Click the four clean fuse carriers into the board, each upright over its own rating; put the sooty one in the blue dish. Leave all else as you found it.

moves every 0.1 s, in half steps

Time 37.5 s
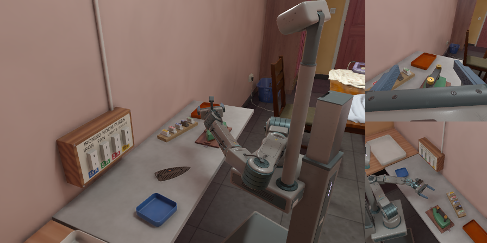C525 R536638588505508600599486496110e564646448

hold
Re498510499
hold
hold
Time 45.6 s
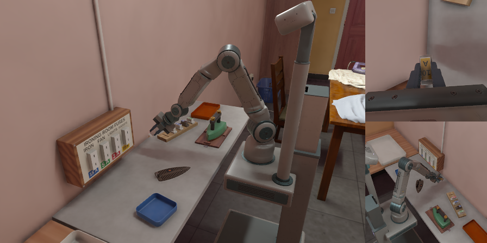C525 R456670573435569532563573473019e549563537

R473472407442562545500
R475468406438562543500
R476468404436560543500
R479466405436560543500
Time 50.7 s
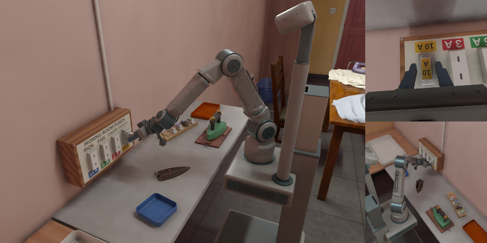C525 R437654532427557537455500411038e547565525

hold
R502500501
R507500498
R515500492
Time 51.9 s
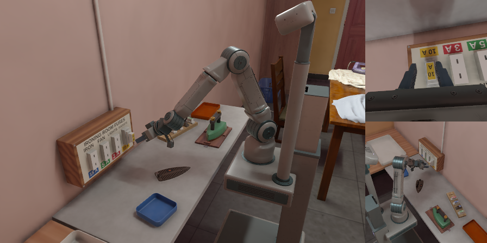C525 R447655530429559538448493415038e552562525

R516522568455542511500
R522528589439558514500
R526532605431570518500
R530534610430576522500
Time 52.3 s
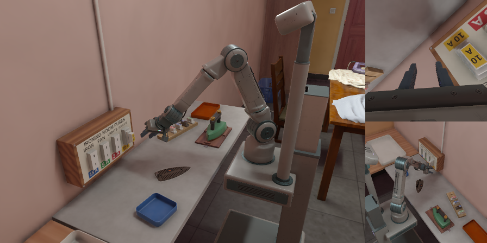C525 R452661550439569539421454458038e552561531

R535532609433580525500
R535530609435582526500
R535530608437582526500
R537530608442582526500
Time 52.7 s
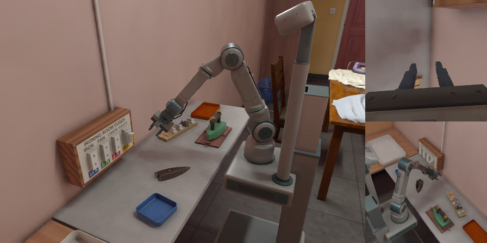C525 R460668574449577538431437535038e551561538

R540528607445584527500
R540528605447586529500
R540528605451586531500
R540528605452586531500
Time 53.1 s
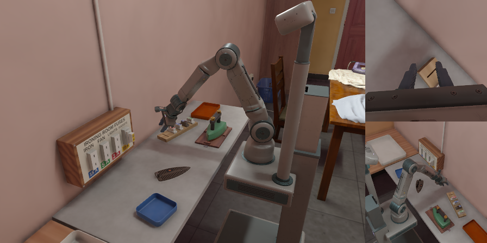C525 R468674597456582537486453587038e549563547

R543528602454584534500
R543528602458582535500
R541526595463578532500
R537524583470568530500
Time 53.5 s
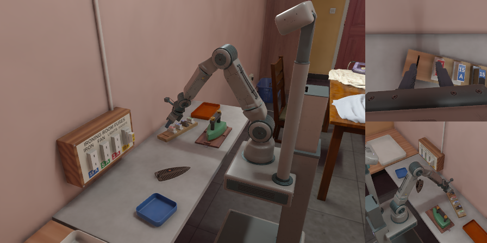C525 R477681619458583537550487586038e548566559

R528518559478550524500
R518510535487530515500
R509504518494514506500
hold
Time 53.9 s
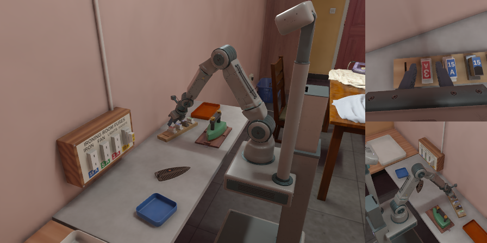C525 R481683626458582538567500574038e548567565

R499500502500502500500
R500500500
hold
hold
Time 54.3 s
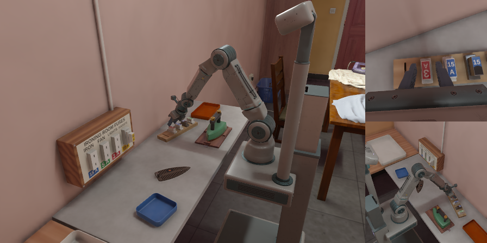C525 R481683626458582539568500574038e547567564

R498504499
R498512499500498500500
R498526499
R501536498
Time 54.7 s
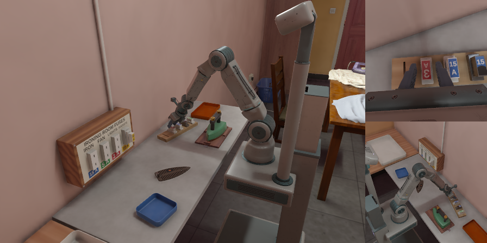C525 R480687626458582538567500574038e545569565

R500534500
R500524500
R500512500
hold
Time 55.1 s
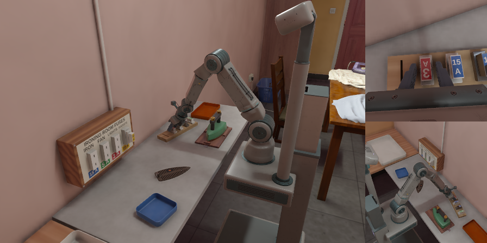C525 R480691626458582538567500574038e540572564

hold
R500498500500500500462
hold
R500500500
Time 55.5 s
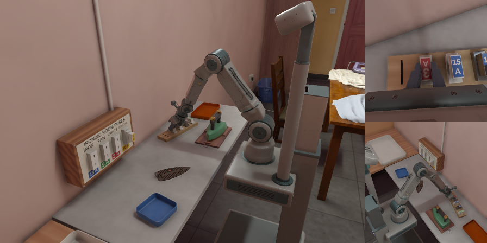C525 R480691626458582538567500574019e540572564

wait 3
R500492500
R500482500
R500462500
R501450498501498498500
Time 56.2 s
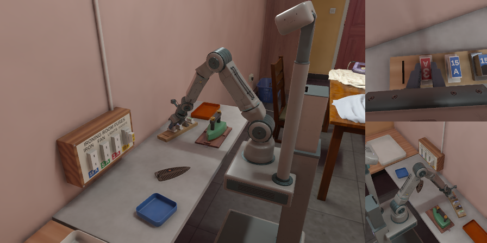C525 R480687626458582538567500574019e543570564

R496452486504492495500
R492464472507484490500
R484476445512468481500
R479482420519454472500
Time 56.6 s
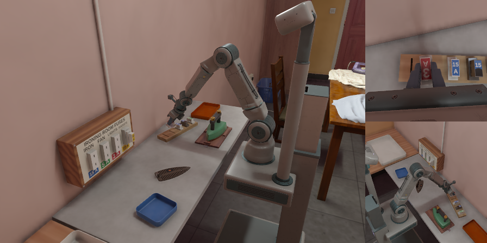C525 R478679619459583537556490582019e550565562

R477482400527442469500
R477480386529434467500
R481478381531430468500
R485478382533428468500
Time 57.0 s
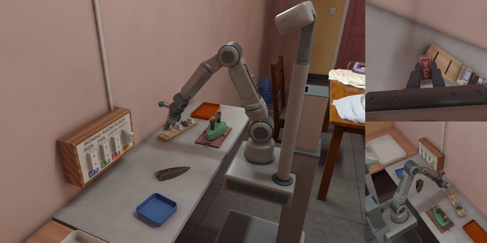C525 R474674595462585537506462592019e553561551

R483478379535426469500
R485476380536426472500
R483474381540426473500
R481476381542426473500
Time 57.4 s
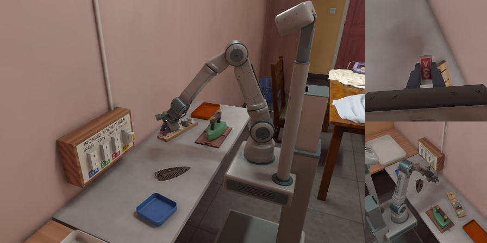C525 R471669569459582539449444565019e557559543

R474474383544426474500
R471472386548424475500
R466474389550424476500
R456474392553424477500
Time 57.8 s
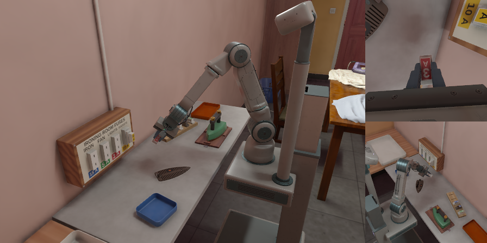C525 R464663544450576542417444503019e556559536

R446472397557424478500
R439472401559424481500
R428472408560426481500
R420474420560428483500
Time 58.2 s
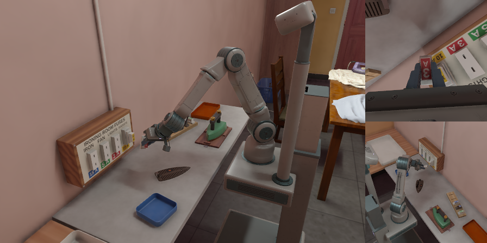C525 R451657522437566541428471437019e548563530

R417478443552440489500
R425484464540456494500
R446490485525474495500
R466494500511488497500
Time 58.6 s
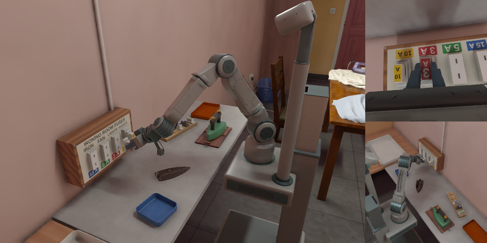C525 R436654512428559537454499411019e540568527

R484496505
hold
R499502502
hold
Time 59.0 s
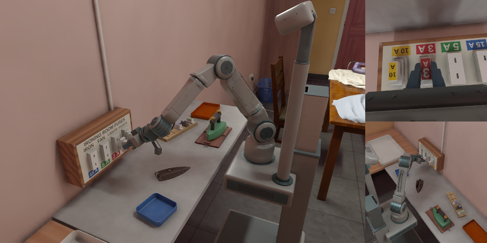C525 R433653513428558537455501411019e539569527

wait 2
R499500502
R497500503501500503500
R492500506
R487502507
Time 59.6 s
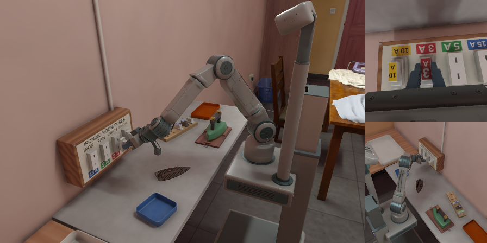C525 R432654513427557537455501411019e538570527

R485500508
R486500506
R491498508
hold
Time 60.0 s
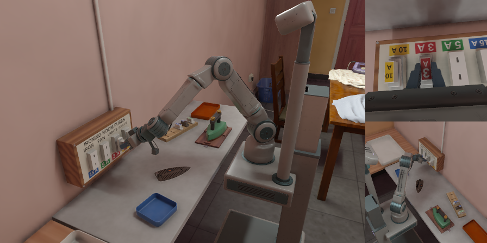C525 R430654515427557537455501411019e537571528

hold
hold
R490500505
R482500509501502503500
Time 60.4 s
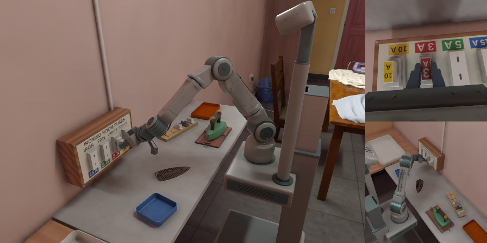C525 R429654515427557537455501411019e536571528

R477502512
R477504512
R475504513
R472504514
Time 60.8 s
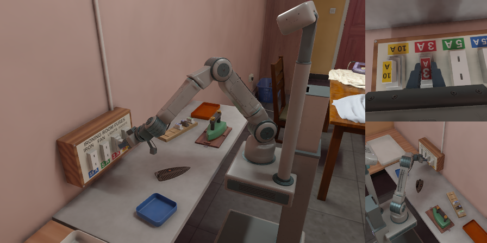C525 R428654515427557537455501411019e535572528

R472504516
R469504518503500505500
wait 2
R477504514501500503500
R487502508
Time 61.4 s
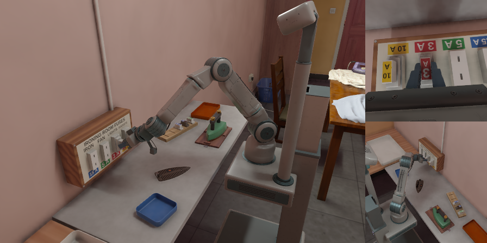C525 R428654515427557537455501411019e535572528

R494500505500500500500
R501500503
R502500501
R504500501
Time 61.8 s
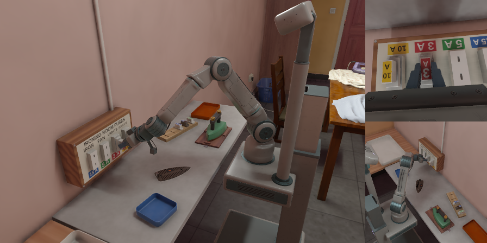C525 R428654515427557537455501411019e536571528

hold
R502500501
R502500501500502500519
hold
